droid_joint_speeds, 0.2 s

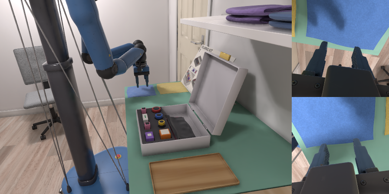R joints -56 9 91 0 -100 -34, 314 126 72, 0 0 -100, 100 0 0, 50. L joints 12 -18 119 0 -101 -102, 316 268 73, 0 0 -100, -100 0 0, 50. Torso joints 743. Base. Camera 226 -1000 517, 8 90 -43, 99 -12 -6

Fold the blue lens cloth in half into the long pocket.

[0.01, 0.00, 0.09, 0.00, -0.08, -0.01, 0.47, 0.00, 0.01, 0.06, 0.00, -0.07, 0.00, 0.46, -0.058, 0.000, 0.000, 0.00]
